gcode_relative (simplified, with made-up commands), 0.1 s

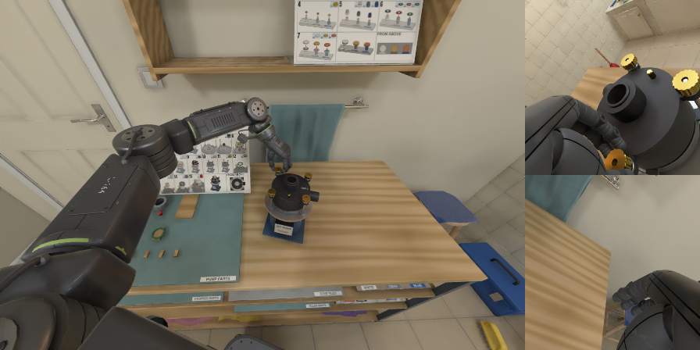R 420 -385 382, 0 0 -100, 100 0 0, 81, tips 13 -10 103, 18 89 104, 3 90 105, -11 90 102, -24 88 86. L 583 115 230, 0 0 -100, 15 99 0, 16, tips 13 -25 105, 20 -53 105, 5 -55 105, -9 -36 47, -18 -35 43. Base. Head 18 42. Camera 134 24 615, 71 23 -67, 31 -95 0

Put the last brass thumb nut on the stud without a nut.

T2 G91 G1 X0.2 Y1.0 Z0.1 A0.0 B0.0 C-0.1 S2.4
T2 M100 (thumb) 0.0 6.6 1.5
T2 M100 (index) 0.4 -2.1 -0.2
T2 M100 (middle) -0.1 -4.5 1.6
